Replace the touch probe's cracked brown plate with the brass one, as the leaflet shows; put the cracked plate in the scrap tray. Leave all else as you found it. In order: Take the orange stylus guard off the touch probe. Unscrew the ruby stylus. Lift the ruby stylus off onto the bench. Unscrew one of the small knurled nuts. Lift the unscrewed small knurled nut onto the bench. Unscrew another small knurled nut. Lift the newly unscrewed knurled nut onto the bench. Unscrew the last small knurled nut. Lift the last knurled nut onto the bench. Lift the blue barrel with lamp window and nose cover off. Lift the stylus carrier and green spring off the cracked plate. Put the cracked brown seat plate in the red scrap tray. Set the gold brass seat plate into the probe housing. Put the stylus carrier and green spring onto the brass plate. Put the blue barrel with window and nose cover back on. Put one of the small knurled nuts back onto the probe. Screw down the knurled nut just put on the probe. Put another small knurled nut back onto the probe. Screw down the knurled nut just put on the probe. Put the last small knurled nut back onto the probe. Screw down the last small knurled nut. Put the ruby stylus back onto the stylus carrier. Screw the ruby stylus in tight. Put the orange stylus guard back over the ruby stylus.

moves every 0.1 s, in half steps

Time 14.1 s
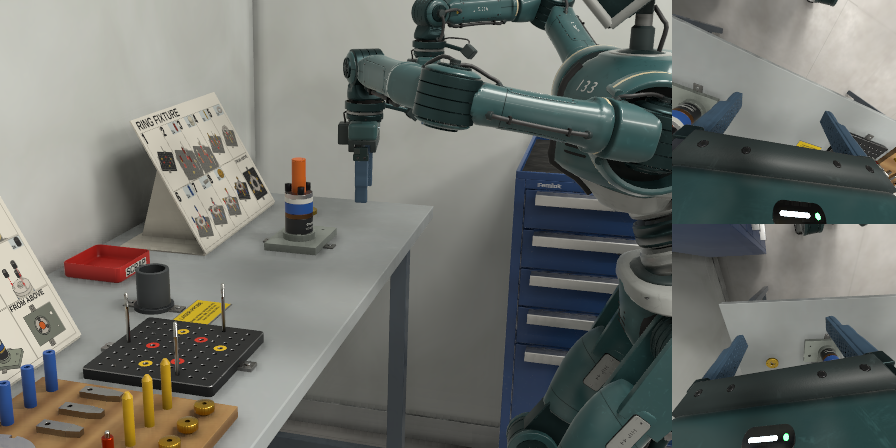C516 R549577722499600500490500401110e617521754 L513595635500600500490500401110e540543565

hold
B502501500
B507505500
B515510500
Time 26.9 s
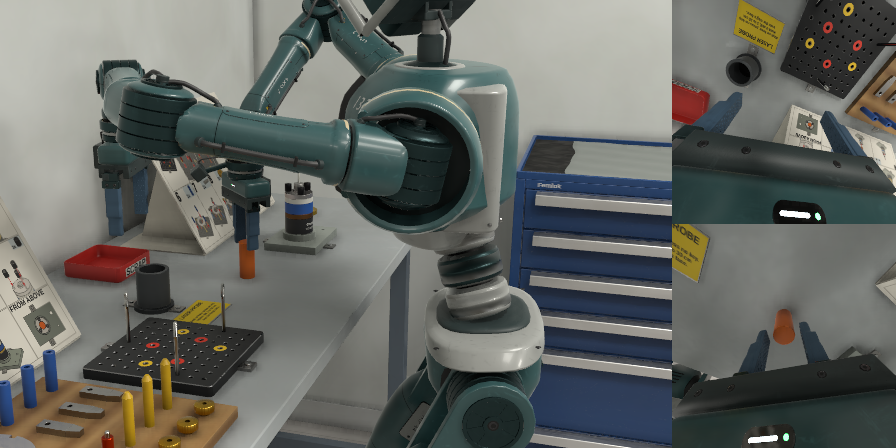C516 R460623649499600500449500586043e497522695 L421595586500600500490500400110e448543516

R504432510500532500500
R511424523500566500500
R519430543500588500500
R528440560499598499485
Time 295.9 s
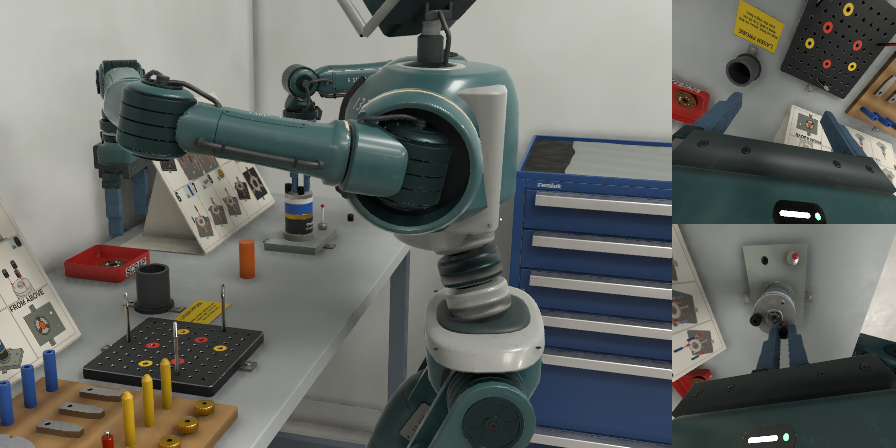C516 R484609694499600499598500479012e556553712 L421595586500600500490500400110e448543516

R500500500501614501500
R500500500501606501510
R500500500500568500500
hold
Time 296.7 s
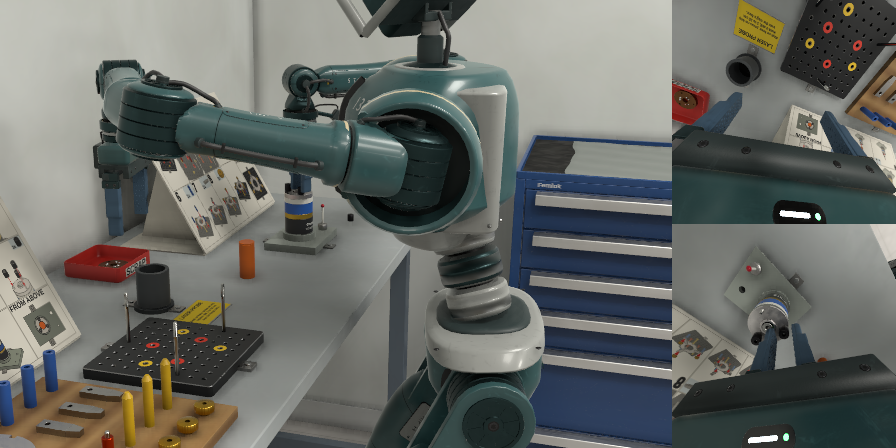C516 R484609694499600500570500429022e556553712 L421595586500600500490500400110e448543516

R500500500500390500500e500506500
R500500500500386500500
R500500500500386500500
R501500501500388497500
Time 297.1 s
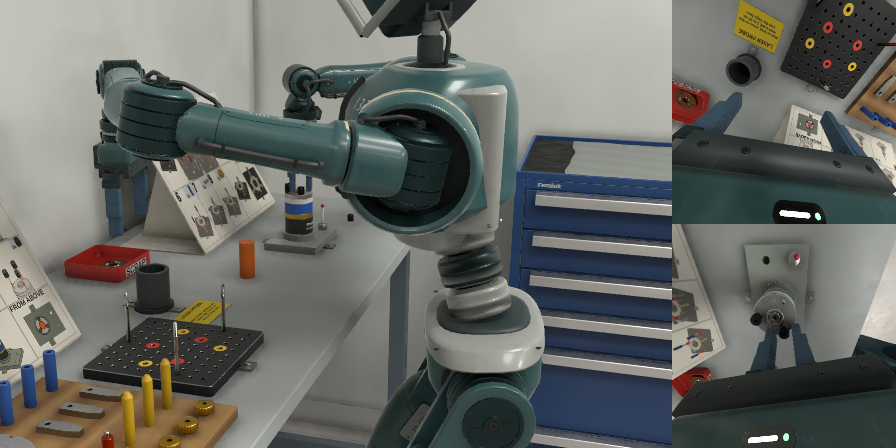C516 R484609694499600500600501502022e557554712 L421595586500600500490500400110e448543516

R500500500501388499500
R500500500500386500500
R500500500500386500500e500506500
R500500500499388499500
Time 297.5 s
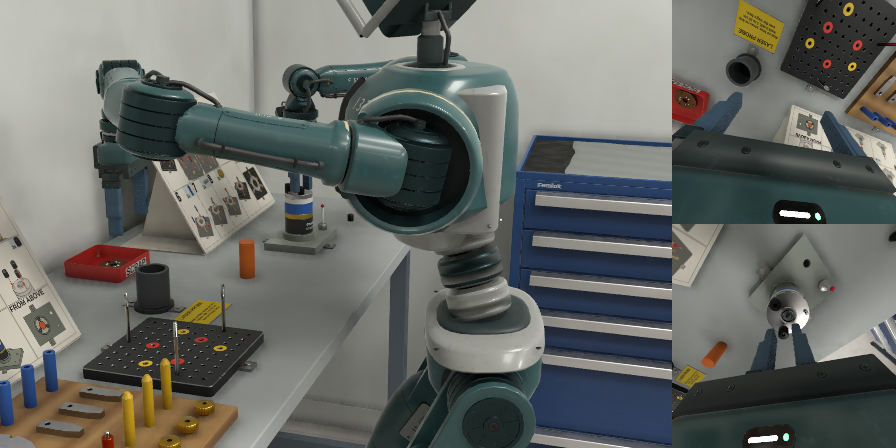C516 R484609694499600500566501575022e557554712 L421595586500600500490500400110e448543516

R499500501500386500500
R500500500500386500500
R500500500501388499500
R500500500501388499500
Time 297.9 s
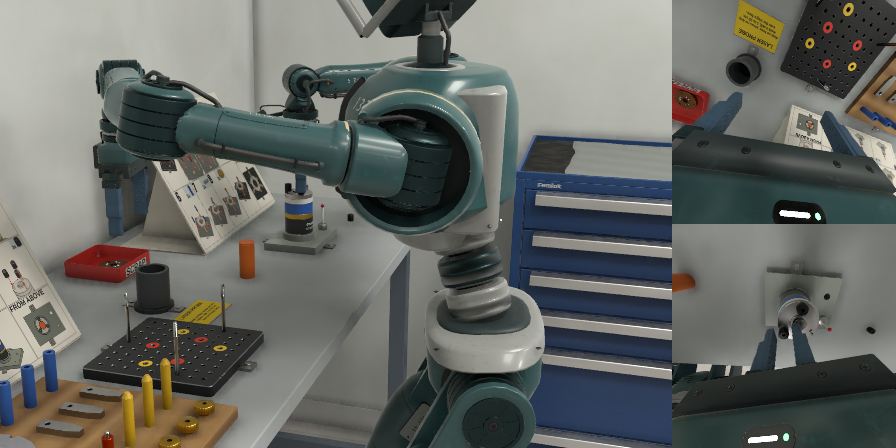C516 R484609694499600500490500599022e556554712 L421595586500600500490500400110e448543516

R500500500500388500500e500506500
R500500500499388499500
R500500500499386499500
R500500500500386500500
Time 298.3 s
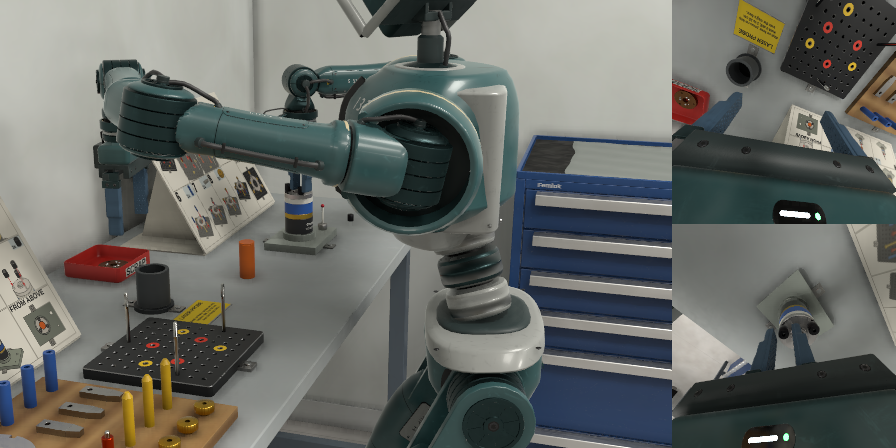C516 R484609694499600500420500560022e556554713 L421595586500600500490500400110e448543516

R500500500500386500500
R500500500501388499500
R500500500501388499500e499506501
R500500500499386499500
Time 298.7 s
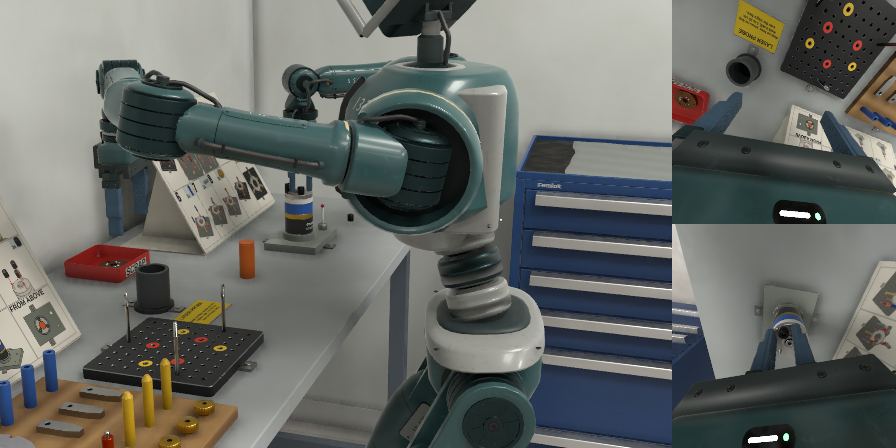C516 R484609694499600500402499482022e556554712 L421595586500600500490500400110e448543516

R500500500499386499500
R500500500500388500500
R500500500500388500500
R500500500501394499500e499506501
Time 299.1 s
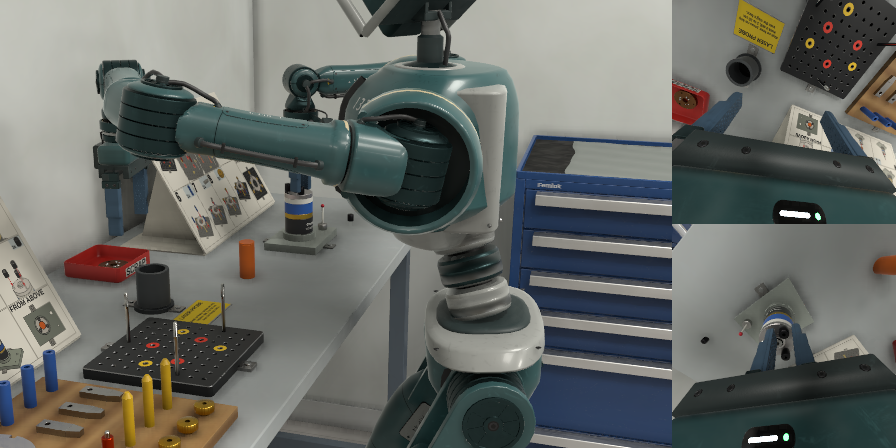C516 R484609694499600500447499415022e557554712 L421595586500600500490500400110e448543516

R500500500501432499500
R500498500500474500500
R500500500
hold
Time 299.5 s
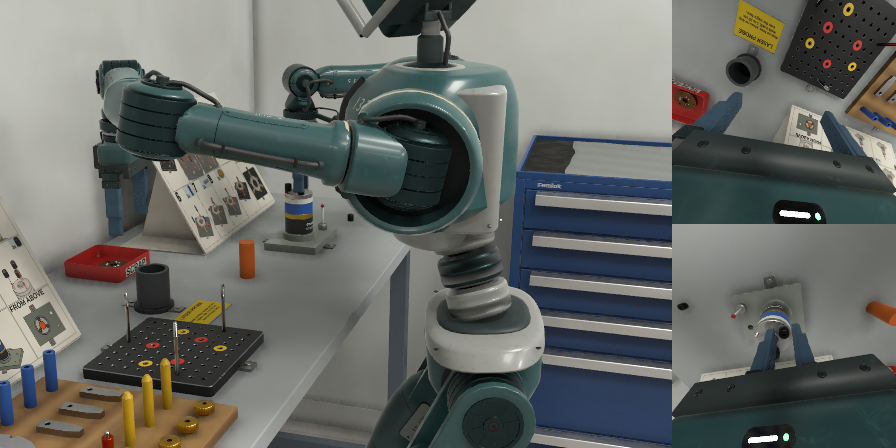C516 R484609694499600500475499403022e557555712 L421595586500600500490500400110e448543516

R500500500500502500478
hold
R500500500500500500500
hold
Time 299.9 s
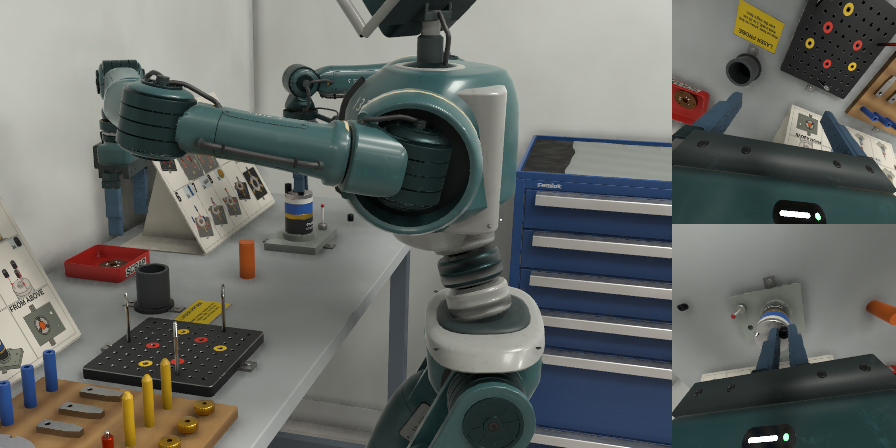C516 R484609694499600500475499403013e557555712 L421595586500600500490500400110e448543516

R500500500500508500500
R500500500500546500500
R500500500500588500500
R500500500500608500500
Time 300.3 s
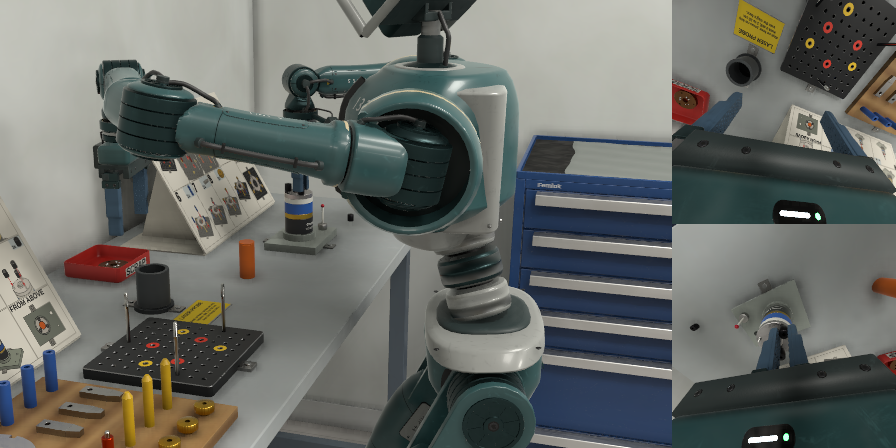C516 R484609694499600500445499416012e556554712 L421595586500600500490500400110e448543516

R500500500500612500500
R500500500501612501500
R500500500501614501500e504504501
R500500500500614503500
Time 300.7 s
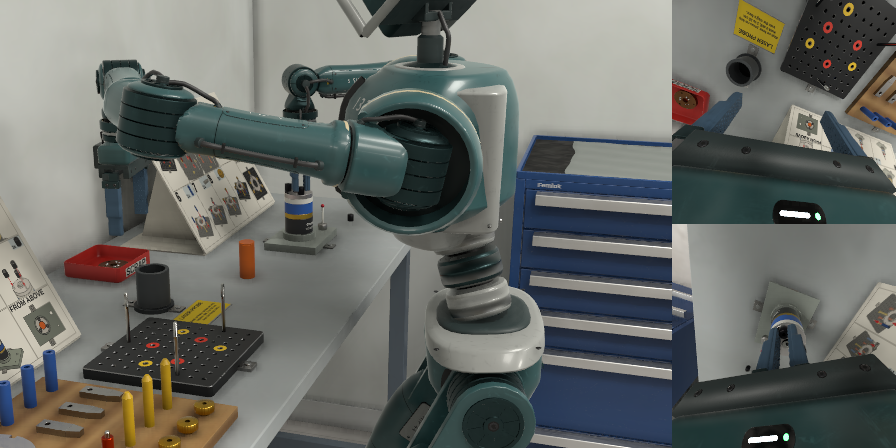C516 R484609694499600500401499484012e556554712 L421595586500600500490500400110e448543516

R500500500499614501500
R500500500499614501500
R500500500501614501500
R500500500501614501500e497504500
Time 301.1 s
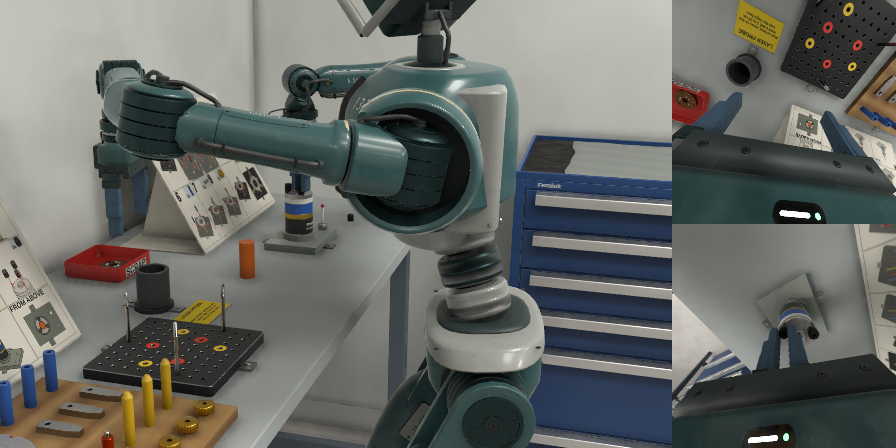C516 R484609694499600500421500562012e556554712 L421595586500600500490500400110e448543516

R500500500501612501500
R499500501501614501500
R499500501501614501500
R499500501501614501500
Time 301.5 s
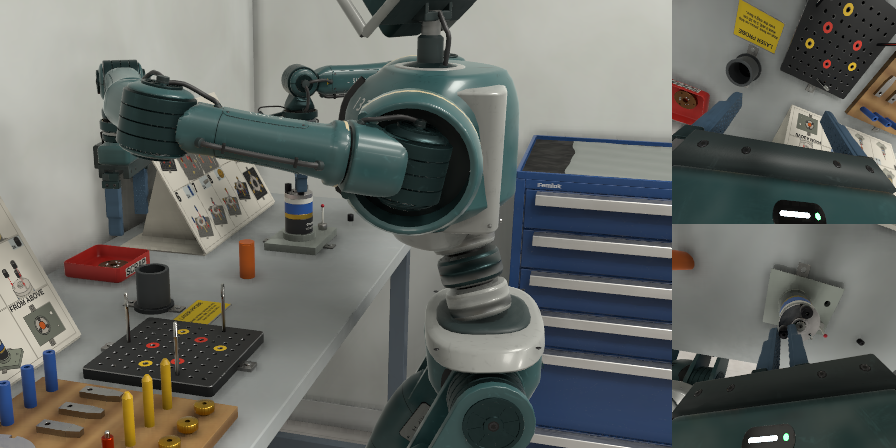C516 R484609694500600499493500600012e556554713 L421595586500600500490500400110e448543516

R499500501501612501500
R499500501501614501500e504506501
R499500501501614501500
R499500501501614501500
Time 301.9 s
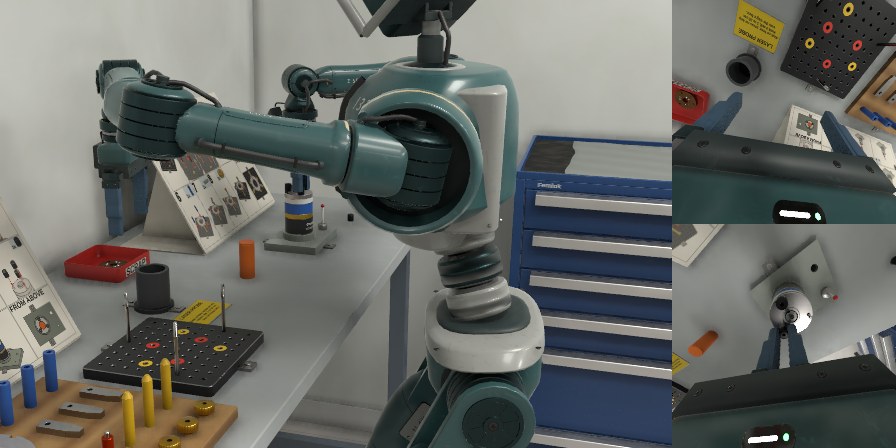C516 R484609694500600499568501573012e556554713 L421595586500600500490500400110e448543516

R499500501501614501500
R499500501501614501500
R499500501501614501500
R499500501501614501500
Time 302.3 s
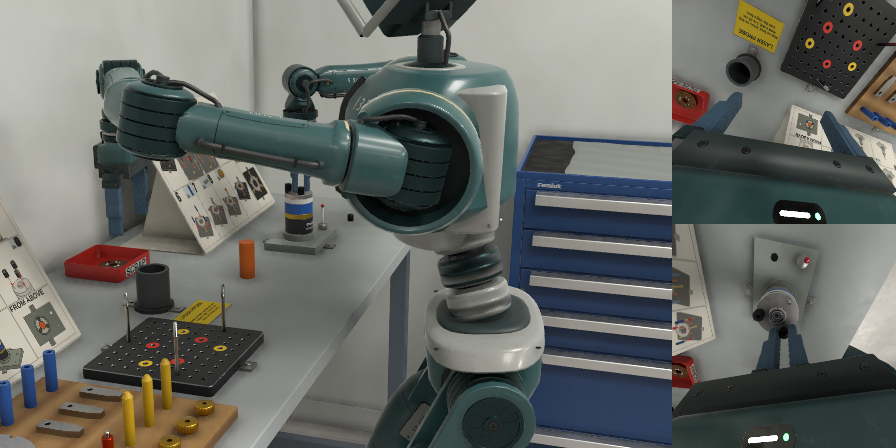C516 R484609694499600499600501499012e556553712 L421595586500600500490500400110e448543516

R499500501501614501500e501506501
R500500500500614500500
R500500500500608500500
R500500500500570500500
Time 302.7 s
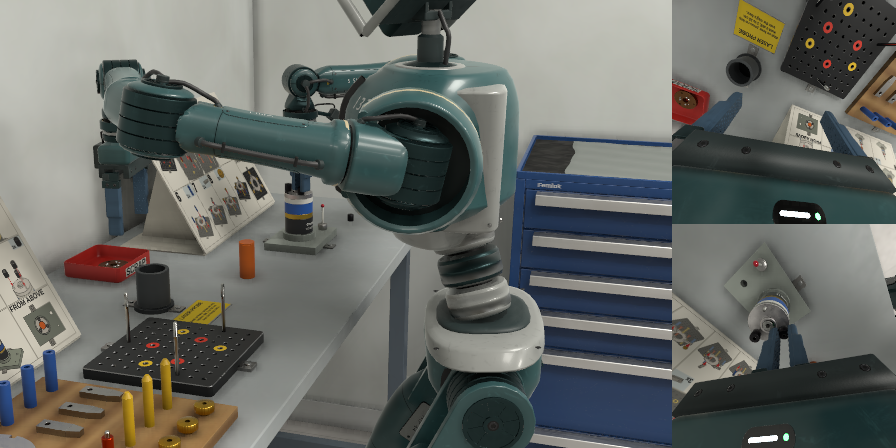C516 R484609694500600500569500427013e556554713 L421595586500600500490500400110e448543516

hold
hold
hold
R500500500500502500510
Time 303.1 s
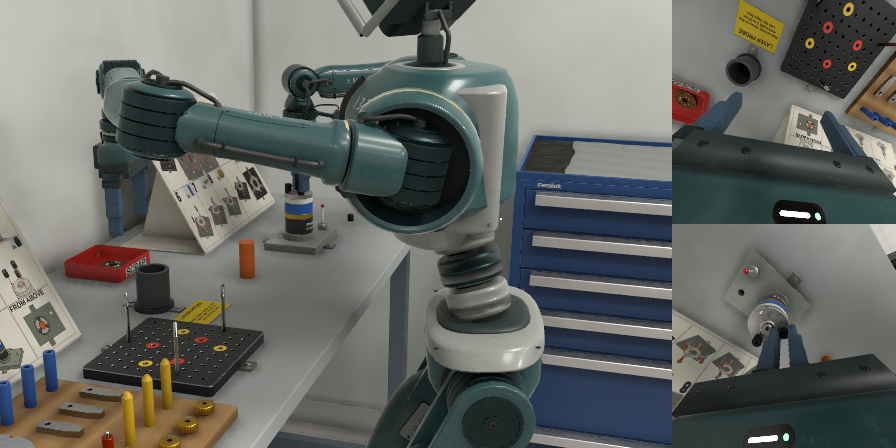C516 R484609694500600500560500420012e556554712 L421595586500600500490500400110e448543516

hold
hold
hold
R500490500
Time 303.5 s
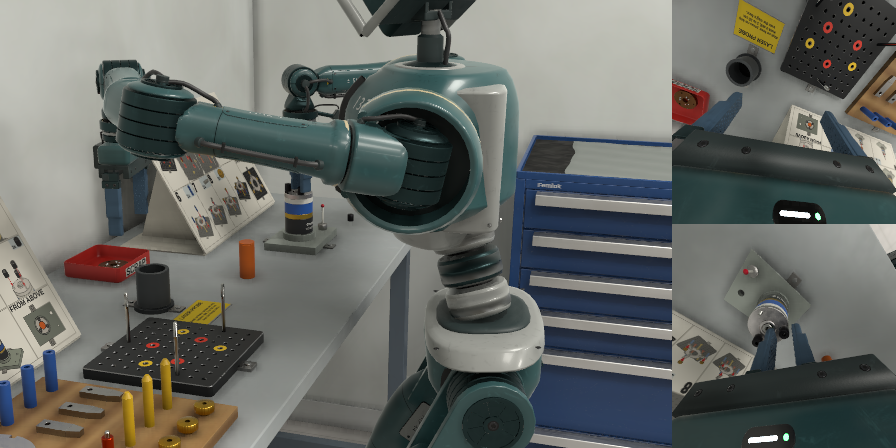C516 R484609694500600500559500419022e556554712 L421595586500600500490500400110e448543516

R500474500
R504456507500488500500
R510444518500466500500
R518448538500450500500
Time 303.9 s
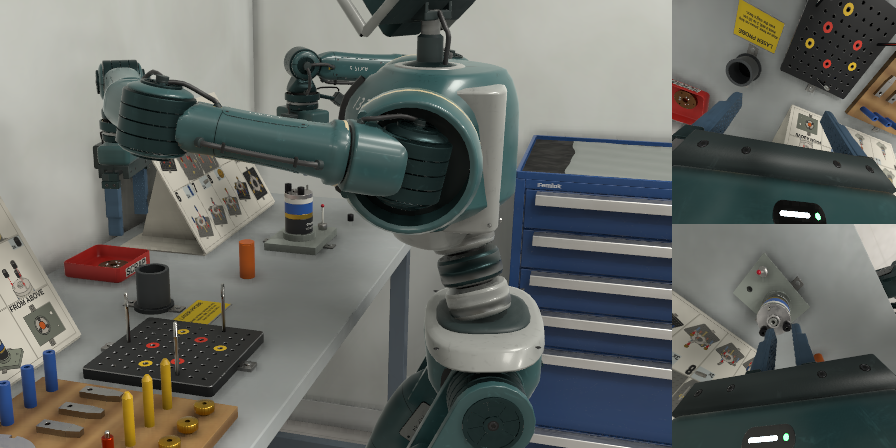C516 R485599697499600500571500430022e557554712 L421595586500600500490500400110e448543516

R531466562500442500500
R542486582500442500500e550500482
R546500592500442500500e548502481
R547508594499440499500e541498482
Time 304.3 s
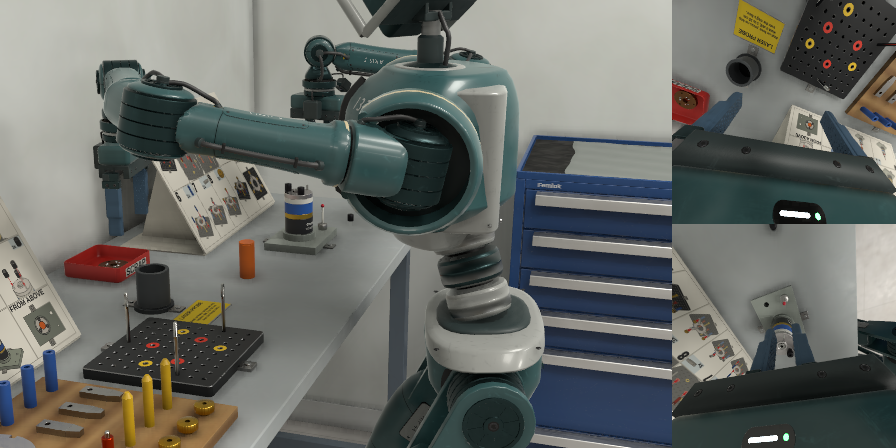C516 R494597714499600499594501465022e567553709 L421595586500600500490500400110e448543516

R547510594500440497500e533496485
R547508594501440499500e523502489
R547508594500440500500
R545518588500442500500
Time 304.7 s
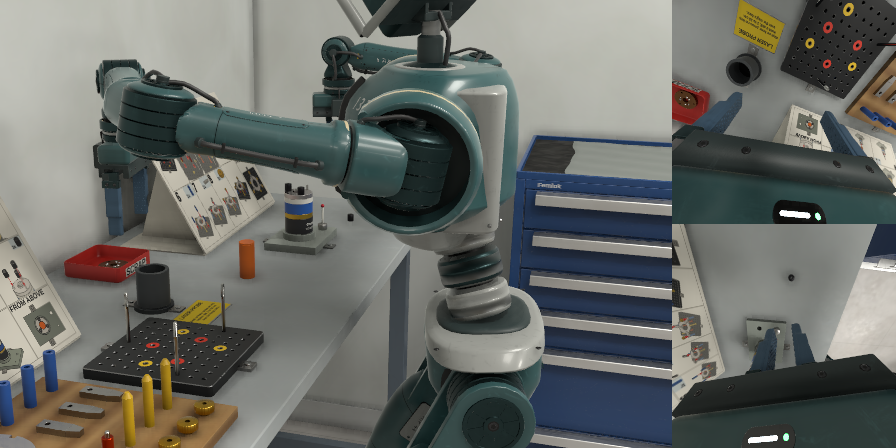C516 R504599734499600499600501508022e572553706 L421595586500600500490500400110e448543516

R540534581500442500500
R529554561503440500500
R517576534503440500500e499508501
R507592513500440500500e497514503
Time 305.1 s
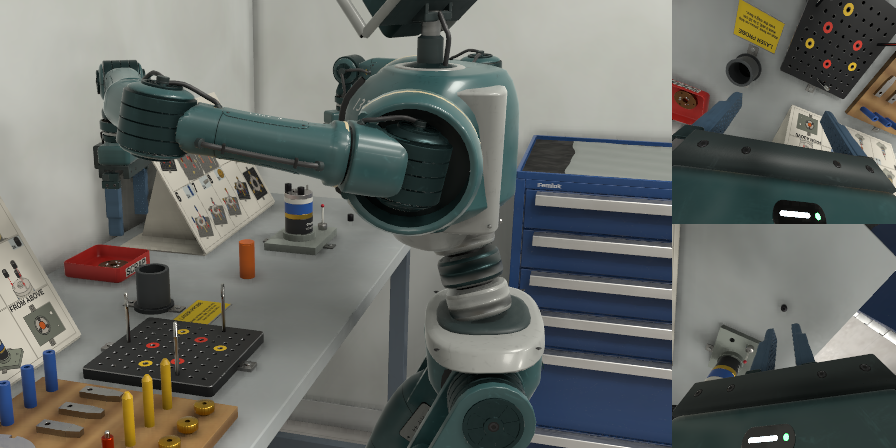C516 R509612745499600499587501549022e573553706 L421595586500600500490500400110e448543516

R500598503500440500500e491510506
R499588501501440501500e493504504
R500570500500442500500e493508504
R500542500500454500500e494504503
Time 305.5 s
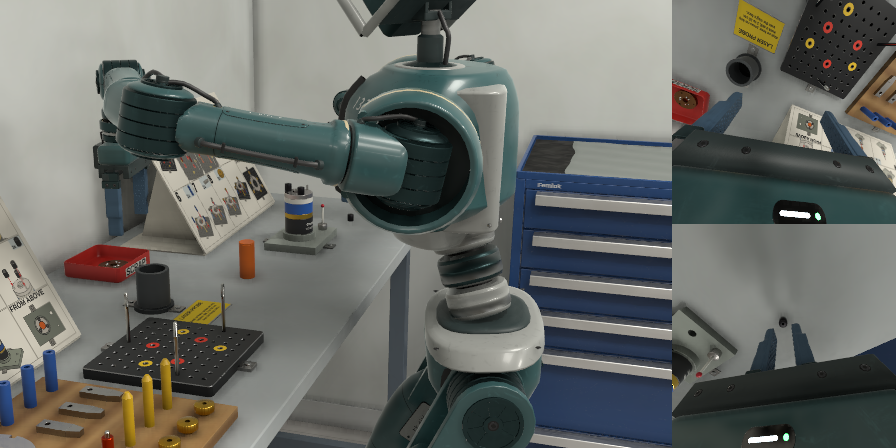C516 R509629745500600499559501580022e571555707 L421595586500600500490500400110e448543516

R499518499
R499504499500494500500
hold
hold
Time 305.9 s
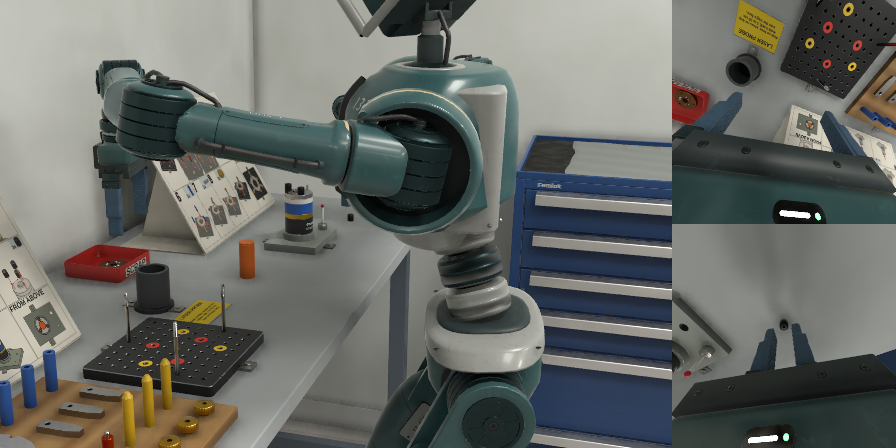C516 R509630745499600499554501584022e570555707 L421595586500600500490500400110e448543516

R501516499
R503532497
R503538497
R500530500
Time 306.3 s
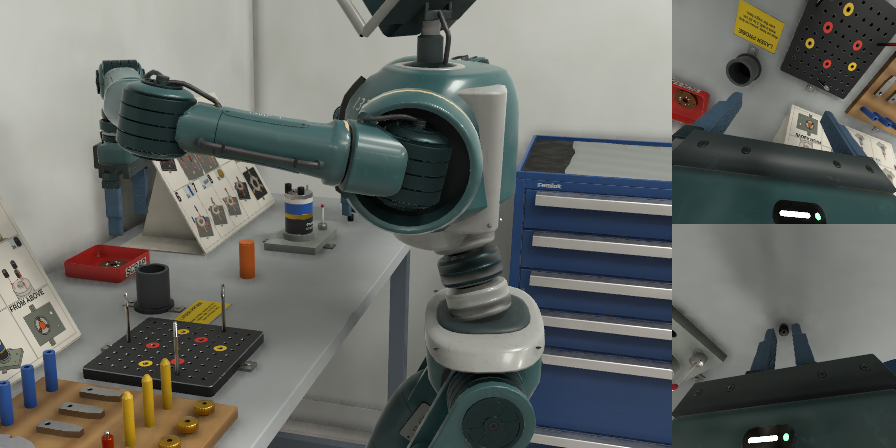C516 R510636744500600499555501584022e569555708 L421595586500600500490500400110e448543516

R500516500
hold
hold
R500500500501500501478
hold
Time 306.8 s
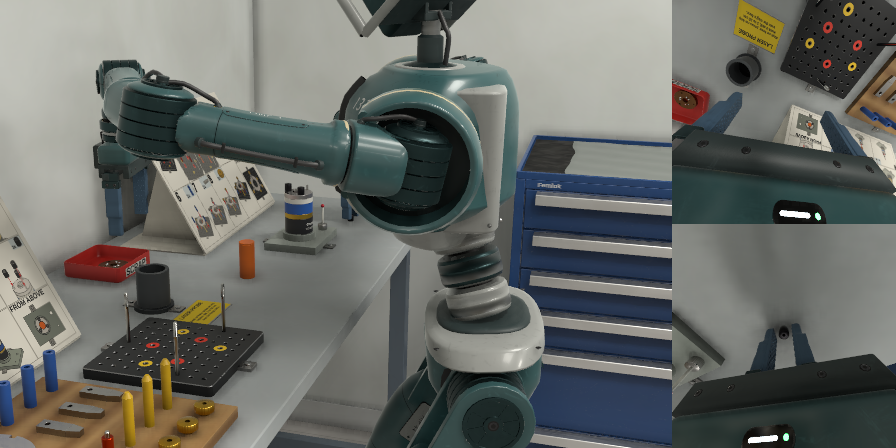C516 R509637744499600500555501584020e569555708 L421595586500600500490500400110e448543516

R500500500500500500500
hold
hold
hold
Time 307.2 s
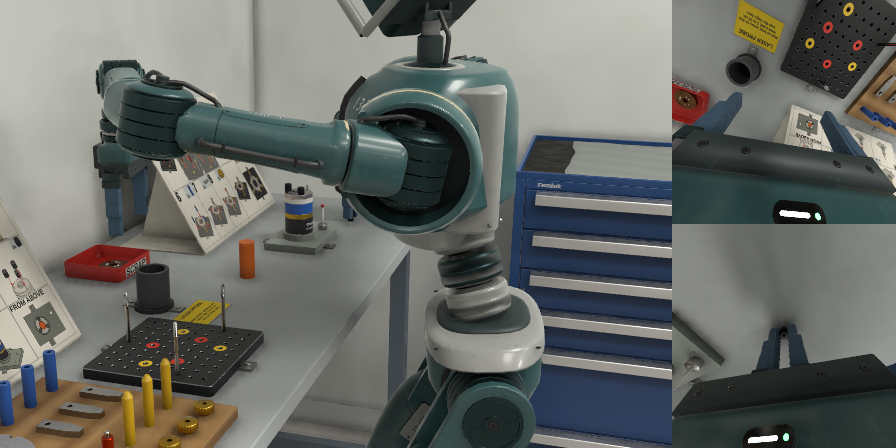C516 R509637745499600500555501584013e569555708 L421595586500600500490500400110e448543516

R499480499500492500500
R497462497500480500500
R496448490500448500500e517502492
R492444483499416499500e517504492
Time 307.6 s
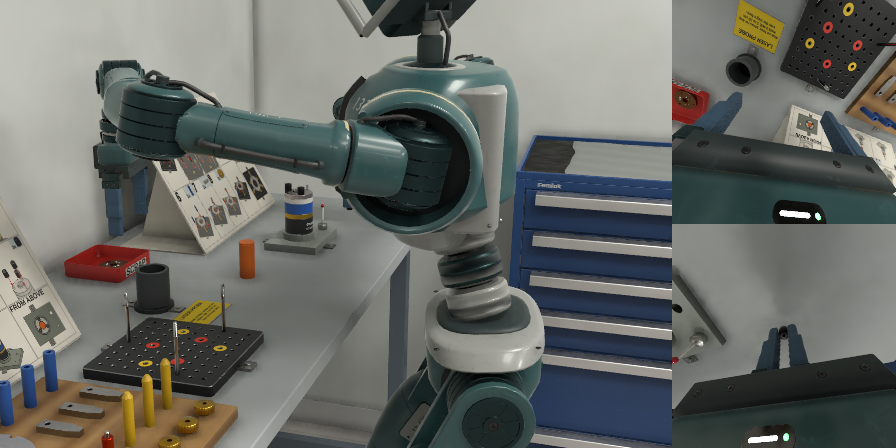C516 R509629743499600500530500595013e571555707 L421595586500600500490500400110e448543516

R486444474499400499500e507500496
R480450466499398499500e507494496
R478456460499398499500e506500497
R476460456497398500500
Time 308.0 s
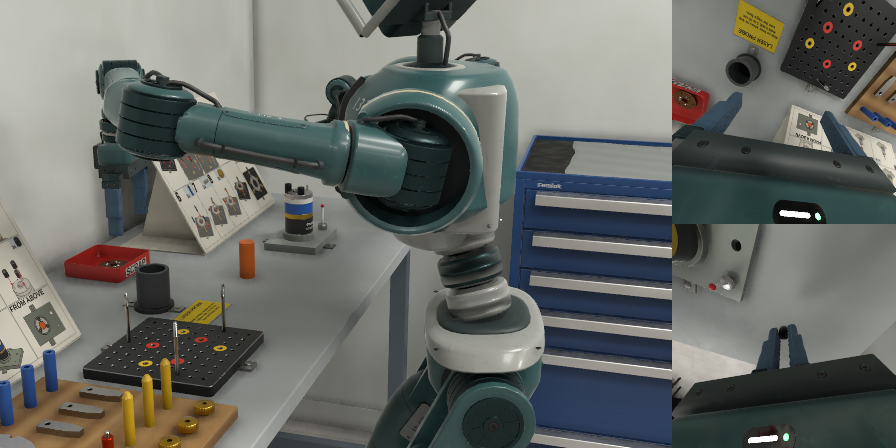C516 R505619736499600500457500590013e573555706 L421595586500600500490500400110e448543516

R474462453497398500500
R472464452500396500500
R472464452500396500500e493504504
R474464453499398499500e491508506
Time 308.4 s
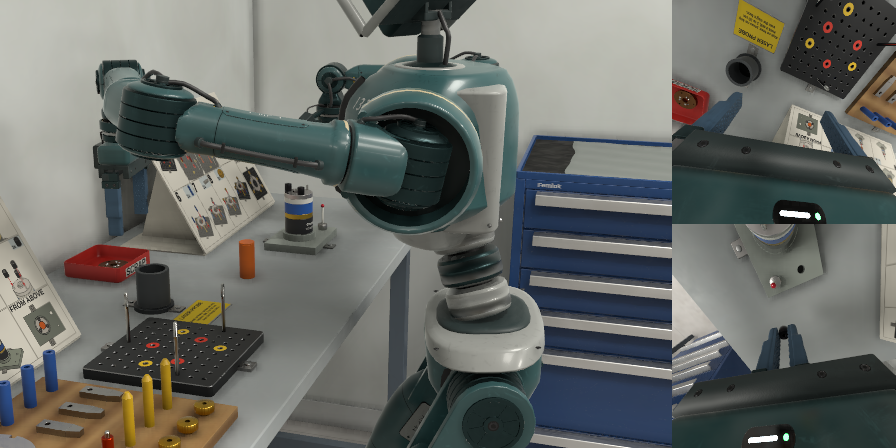C516 R499611725499600500407499536013e572554706 L421595586500600500490500400110e448543516

R474464453499398499500e483504508
R474464453499396499500e479504510
R474464453499396499500e482504510
R474464453499398499500e477504511
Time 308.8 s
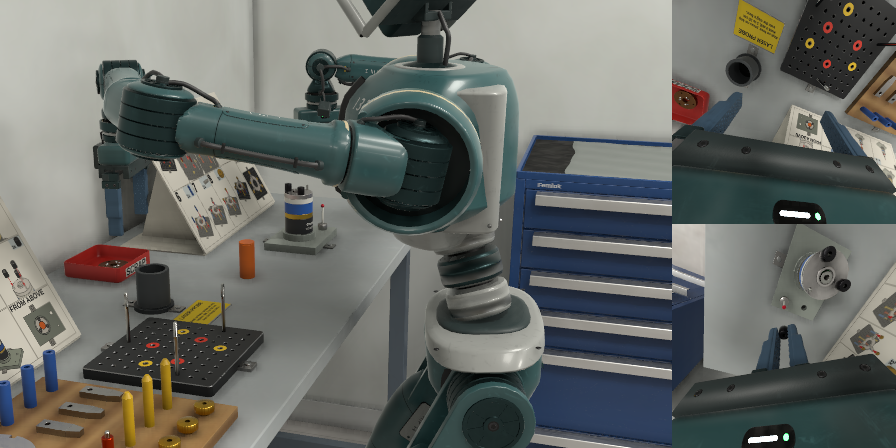C516 R493603715499600500408499462013e568556708 L421595586500600500490500400110e448543516

R472468452499398499500e473504513
R471474450500398500500e470506512
R473494456500398500500
R480516463499402499500
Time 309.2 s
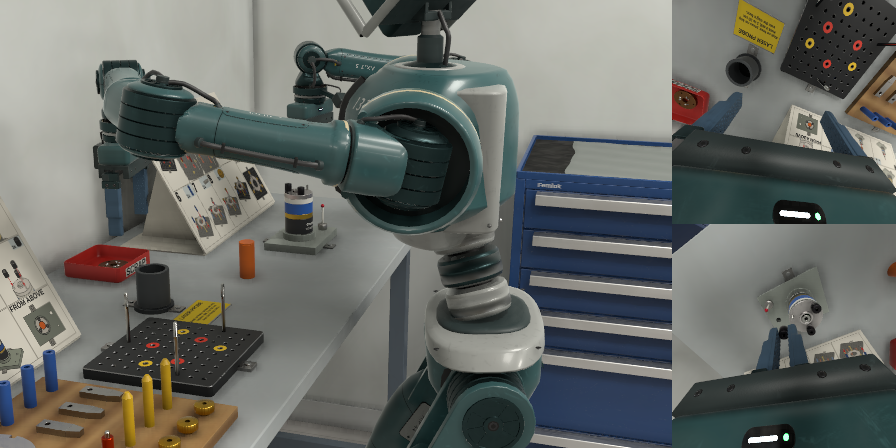C516 R488599706499600500459500409013e562556711 L421595586500600500490500400110e448543516

R489534477499424499500
R496536490499452501500
R499524499499478501500
R500508500500494500500
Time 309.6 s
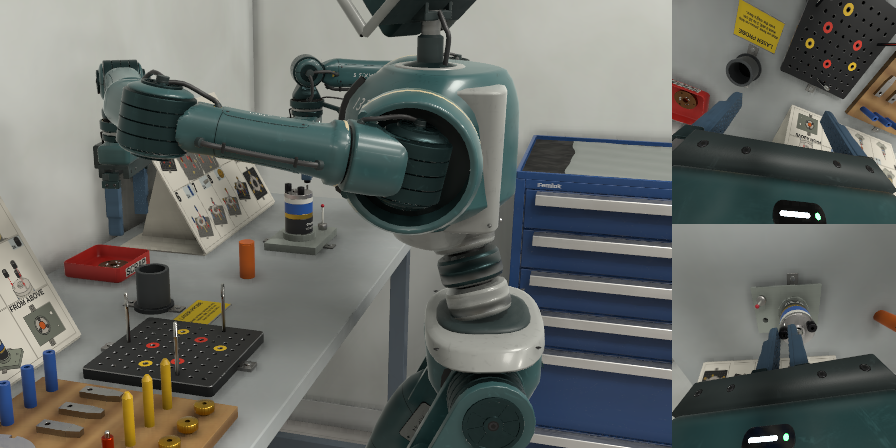C516 R487605704499600499489499401013e561556711 L421595586500600500490500400110e448543516

hold
hold
R500500500
R500502500
R500504500
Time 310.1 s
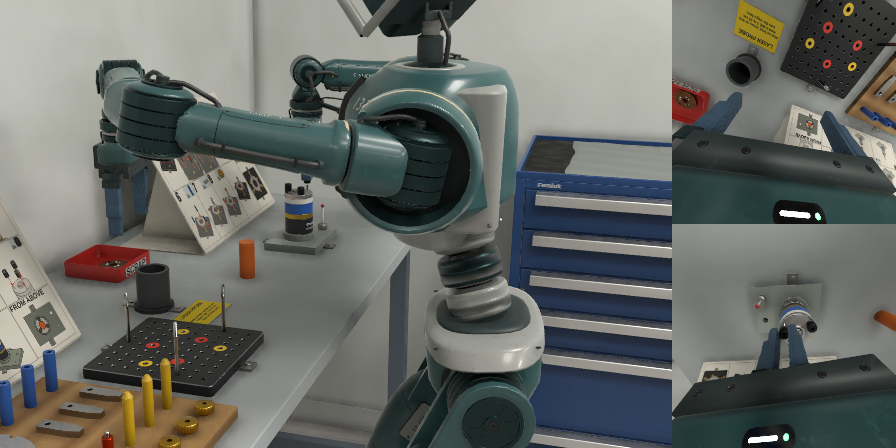C516 R486606704499600500488500401013e561556711 L421595586500600500490500400110e448543516

R500508500
R500510500
R503512500
R503512500
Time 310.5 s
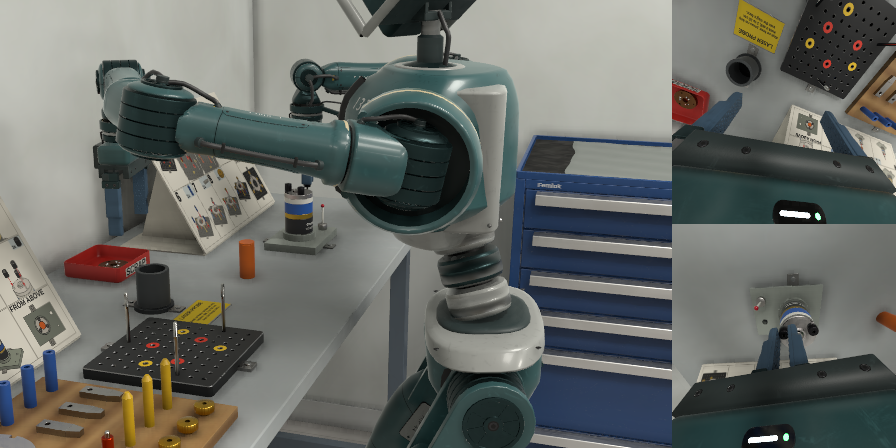C516 R487608703499600500488500401013e561556711 L421595586500600500490500400110e448543516

R500510500
hold
hold
R500502500500546500500
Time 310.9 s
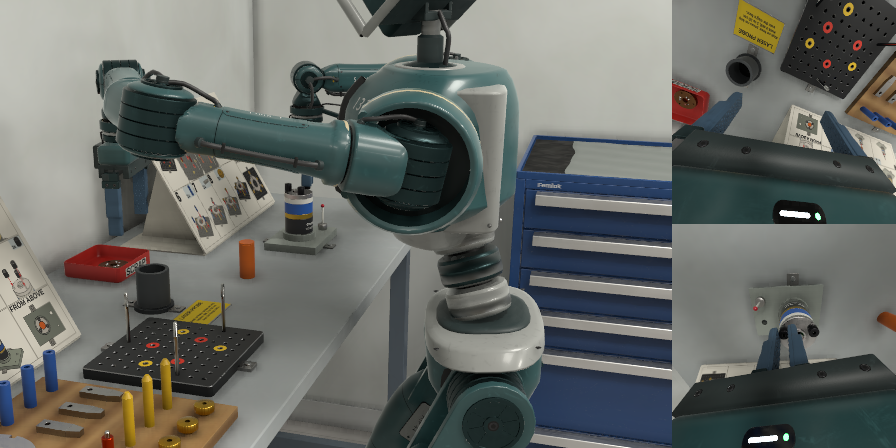C516 R486608703499600500485499401013e561555711 L421595586500600500490500400110e448543516

R500502500500592500500e499506501
R500502500500612500500
R500502500500612500500
R500502500500612500500
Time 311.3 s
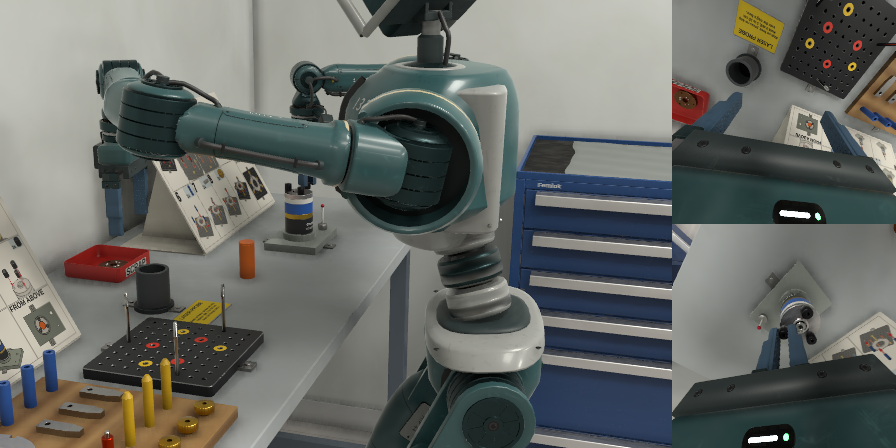C516 R486608703499600500419499442013e561556711 L421595586500600500490500400110e448543516

R500502500500614500500e499504501
R501502501501614501500
R501502501501614501500
R501502501500614500500
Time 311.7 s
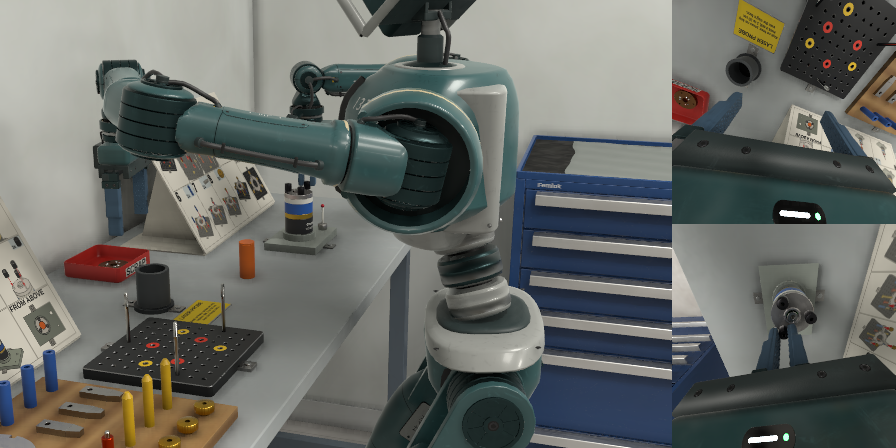C516 R486609703499600500402499521013e561556711 L421595586500600500490500400110e448543516

R500502500500614500500
R500502500501614501500e500500500
R500502500501614501500
R501502501501614501500
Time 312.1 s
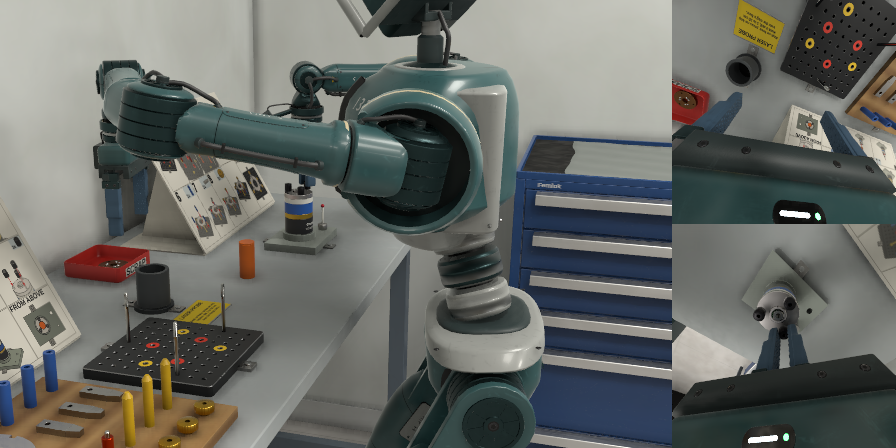C516 R486609703499600500450500587013e561555711 L421595586500600500490500400110e448543516

R501502501500614500500e503500500
R501502501501614501500
R500502500501612501500
R500502500501612501500e499506501
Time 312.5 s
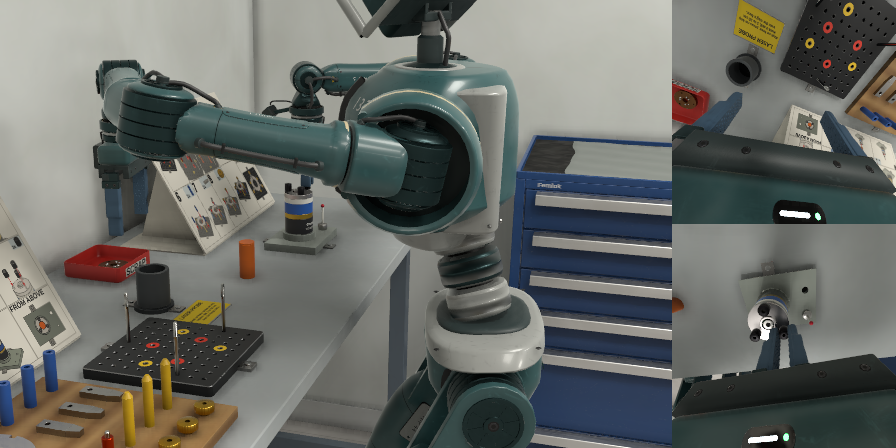C516 R486609703499600500530501595013e561555711 L421595586500600500490500400110e448543516

R500502500500614500500
R501502501500614500500
R501502501501614501500
R500502500501614501500
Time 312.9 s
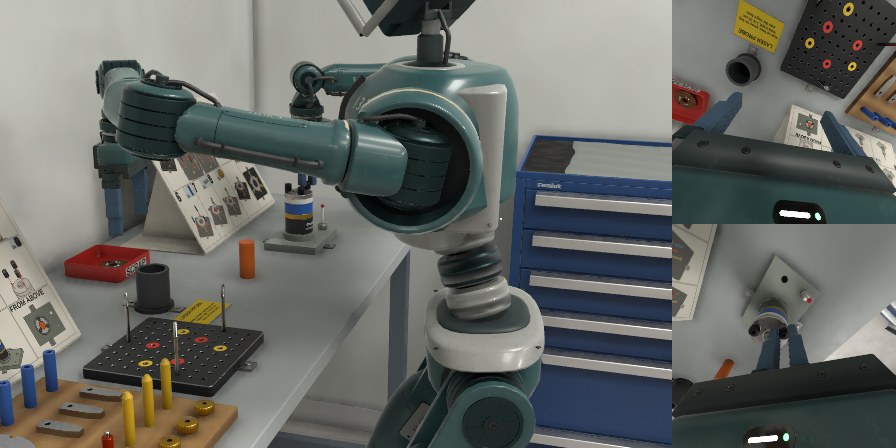C516 R486609704499600500591501542013e561555711 L421595586500600500490500400110e448543516

R500502500500614500500e499504501
R500502500500612500500
R500502500501612501500
R500502500501614501500
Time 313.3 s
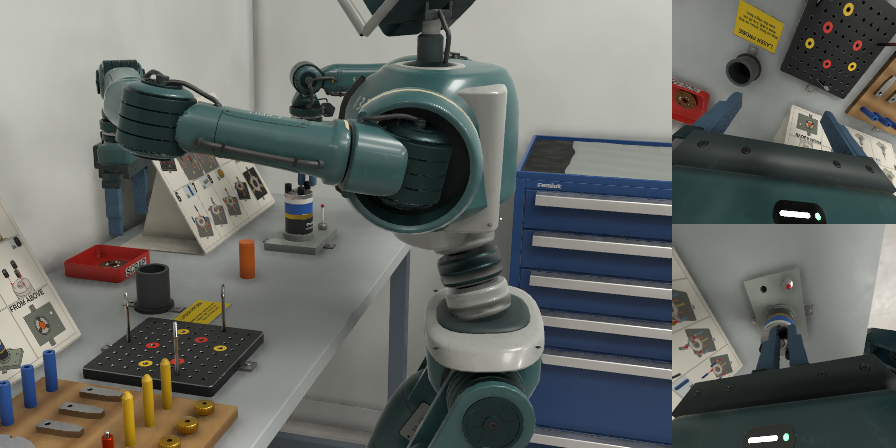C516 R486609704499600500592501462013e561555711 L421595586500600500490500400110e448543516

R500502500500606500510
R500502500499568501500
R500502500
hold
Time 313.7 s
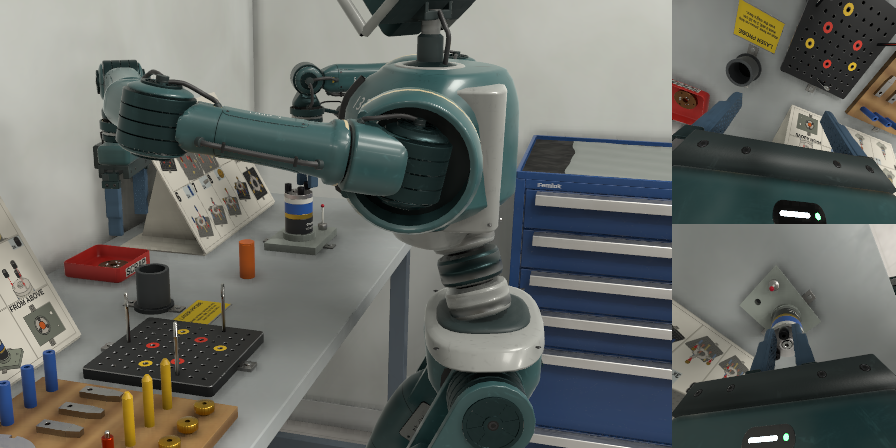C516 R487609703499600499570500428023e561554711 L421595586500600500490500400110e448543516

R500500500500492500500
R500500500501454499500e499508501
R500500500501414499500
R499500501500394500500
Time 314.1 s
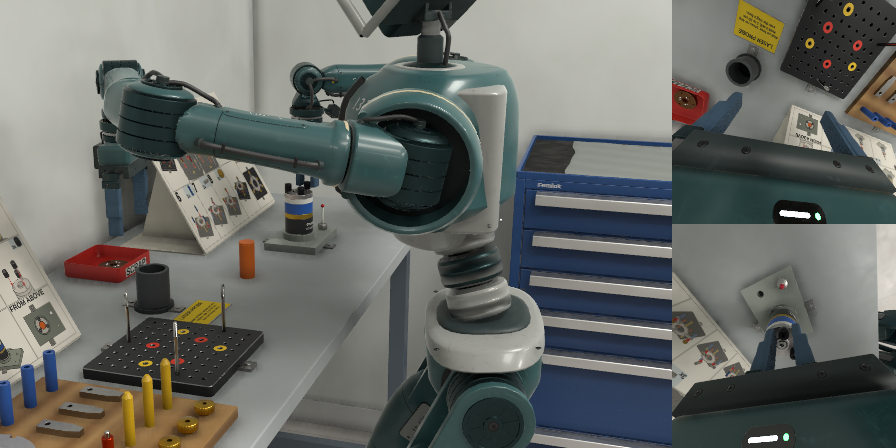C516 R487609703499600500593501463023e561555711 L421595586500600500490500400110e448543516

R500500500499390499500
R500500500499388499500e499506501
R500500500500388500500
R499500501500388500500
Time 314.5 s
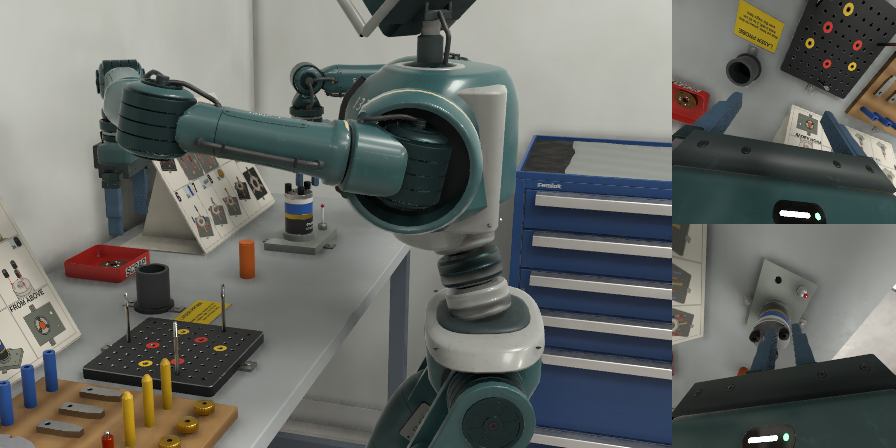C516 R487609704499600500591501542023e561555711 L421595586500600500490500400110e448543516

R500500500500388500500
R500500500500390500500
R500500500500390500500e500504500
R500500500499390499500
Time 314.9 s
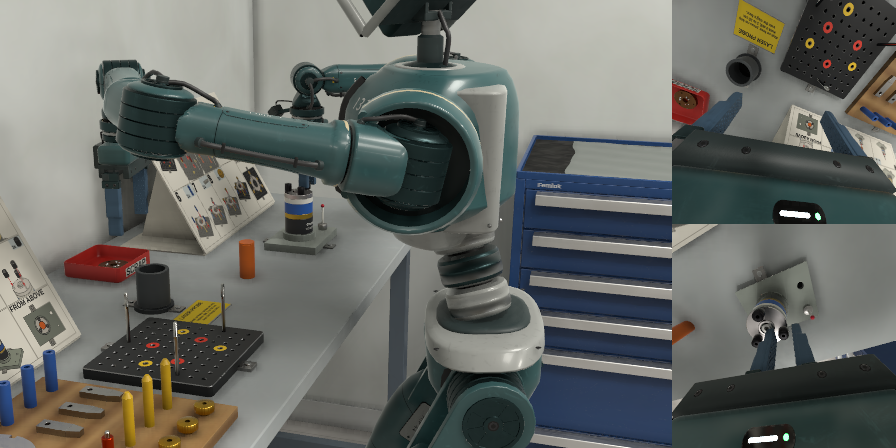C516 R486609704499600500532501595023e561555711 L421595586500600500490500400110e448543516

R500500500499388499500
R500500500500388500500
R500500500500388500500e500502500
R500500500500388500500
